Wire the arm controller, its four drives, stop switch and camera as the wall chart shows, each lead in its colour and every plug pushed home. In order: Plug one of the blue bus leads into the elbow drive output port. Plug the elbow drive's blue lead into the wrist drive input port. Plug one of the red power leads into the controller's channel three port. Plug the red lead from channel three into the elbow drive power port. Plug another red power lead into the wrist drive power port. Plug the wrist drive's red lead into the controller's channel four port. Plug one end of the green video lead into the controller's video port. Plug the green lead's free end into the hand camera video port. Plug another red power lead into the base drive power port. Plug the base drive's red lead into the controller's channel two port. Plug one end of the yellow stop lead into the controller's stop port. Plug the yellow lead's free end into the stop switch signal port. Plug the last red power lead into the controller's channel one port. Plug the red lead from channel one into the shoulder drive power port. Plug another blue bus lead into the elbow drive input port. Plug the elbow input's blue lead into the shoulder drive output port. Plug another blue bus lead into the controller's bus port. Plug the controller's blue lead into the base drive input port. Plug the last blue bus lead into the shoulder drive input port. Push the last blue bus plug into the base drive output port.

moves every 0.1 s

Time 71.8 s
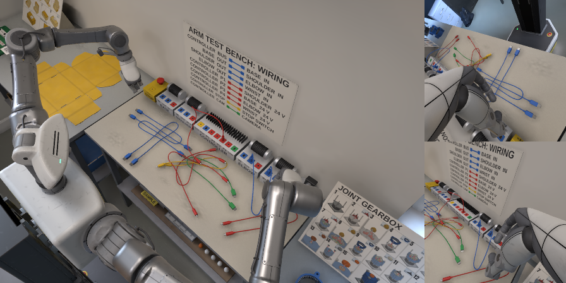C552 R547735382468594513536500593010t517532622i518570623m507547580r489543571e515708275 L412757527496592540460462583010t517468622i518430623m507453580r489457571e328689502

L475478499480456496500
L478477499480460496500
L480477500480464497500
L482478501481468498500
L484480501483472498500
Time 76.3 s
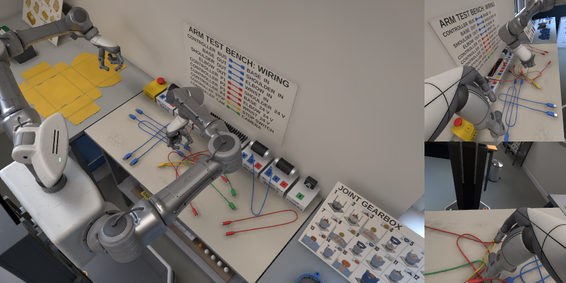C552 R469783460526594480405522477010t517532622i518570623m507547580r489543571e508711403 L394735525499594466400500501010t517468622i518430623m507453580r489457571e304690491

R489501505497478487500e459475532
R493499505497482489500e463481526
R496497504498486490500e470486519
R498497502498490493500e477490513
R499498500499495496500
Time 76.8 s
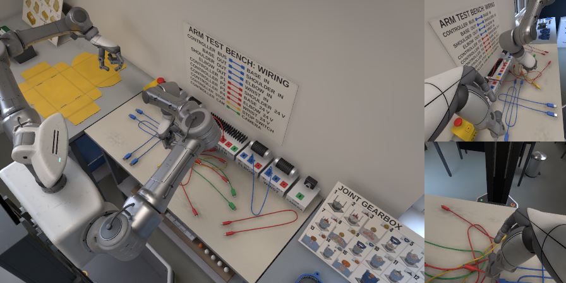C552 R465783464553584489427538443010t517532622i518570623m507547580r489543571e491700415 L394735525500594466400500501010t517468622i518430623m507453580r489457571e304690491

R500499499500498498500
hold
hold
hold
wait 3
R502499498
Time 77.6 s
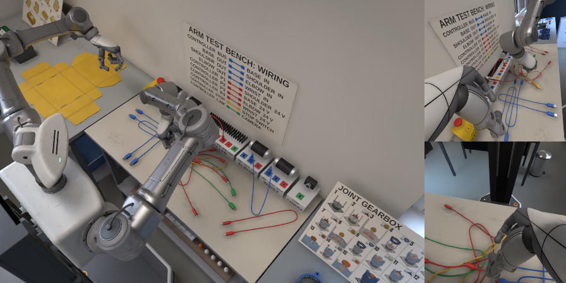C552 R466783464555583490429540442010t517532622i518570623m507547580r489543571e490699415 L395735525500594466400500501010t517468622i518430623m507453580r489457571e304690491

hold
R501500498
hold
R500499498
R501501498
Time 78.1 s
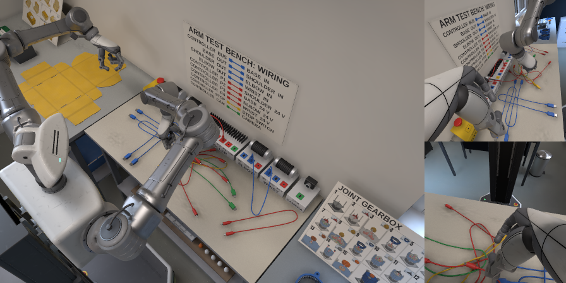C552 R466783464555583490429540442010t517532622i518570623m507547580r489543571e490699415 L395735525500594466400500501010t517468622i518430623m507453580r489457571e304690491

R506508497
R511515495501500499500e504508499
R515521494502500498500e505510499
R518526494502500498500e507515498
R520530494502500498500e508518497
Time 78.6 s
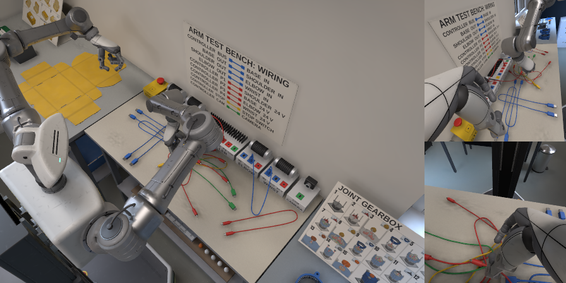C552 R473793462556582491430542443010t517532622i518570623m507547580r489543571e493704414 L395735525500594466400500501010t517468622i518430623m507453580r489457571e304690491

R521532495503500498500e507518498
R519531496503499498500
R515528498502499498500
R512523500
R509518501
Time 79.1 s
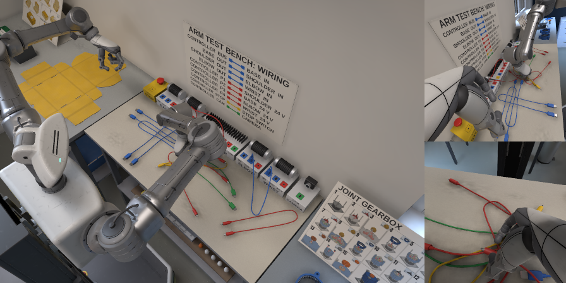C552 R482809462559580494431546444010t517532622i518570623m507547580r489543571e496714413 L395735525500594466400500501010t517468622i518430623m507453580r489457571e304690491

R506513501501500500500
R505508501
R504505501i499502502
Ri499503503r500501501
R503504500
